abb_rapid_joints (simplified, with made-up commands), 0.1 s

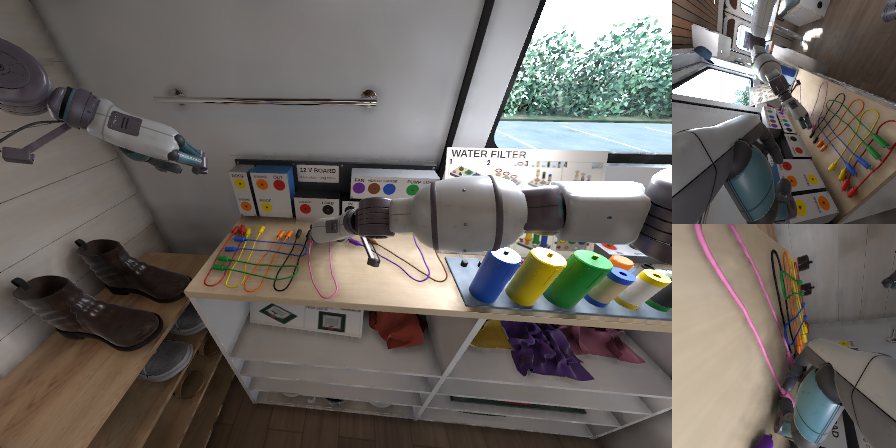R joints 128 38 -108 107 38 -29 -1, 828 18 6, 73 -4 -68, 4 100 -1, 1, tips 24 42 133, 28 72 133, 9 55 79. L joints 129 74 -77 106 116 -57 -79, 756 336 255, 65 -6 -76, 8 100 0, 14, tips 24 -34 133, 26 -83 135, 9 -54 93. Torso joints 288. Base. Head 0 35. Camera 262 0 454, 81 0 -58, 0 -100 0
T_ROB_R: MoveAbsJ [127.9,37.6,-107.6,107.2,37.7,-29.5,-0.6], v10, fine, tool0;
T_ROB_R: g_MoveTo 1.3;
T_ROB_R: Set_thumb [23.7,42.0,132.9];
T_ROB_R: Set_index [27.6,72.2,133.3];
T_ROB_R: Set_middle [8.9,55.1,79.3];
T_ROB_L: MoveAbsJ [129.3,73.9,-76.7,105.6,116.0,-56.8,-79.4], v10, fine, tool0;
T_ROB_L: g_MoveTo 13.8;
T_ROB_L: Set_thumb [23.9,-34.3,133.1];
T_ROB_L: Set_index [25.8,-82.7,135.2];
T_ROB_L: Set_middle [8.7,-54.2,92.6];
Set_torso [288.2];
Set_base [0.0,0.0,0.0];
Set_head [-0.1,35.5];

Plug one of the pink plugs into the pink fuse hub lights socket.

T_ROB_R: MoveAbsJ [127.5,37.5,-107.6,106.9,37.3,-29.4,-0.5], v30, fine, tool0;
T_ROB_R: g_MoveTo 0.0;
T_ROB_R: Set_thumb [24.9,45.9,131.1];
T_ROB_R: Set_index [27.6,68.9,132.9];
T_ROB_R: Set_middle [8.9,54.7,79.5];
T_ROB_L: MoveAbsJ [129.3,73.8,-76.7,105.5,115.9,-56.8,-79.4], v10, fine, tool0;
T_ROB_L: g_MoveTo 13.9;
T_ROB_L: Set_thumb [24.0,-34.4,133.0];
T_ROB_L: Set_middle [8.7,-54.1,92.6];
Set_base [-0.1,0.0,0.0];
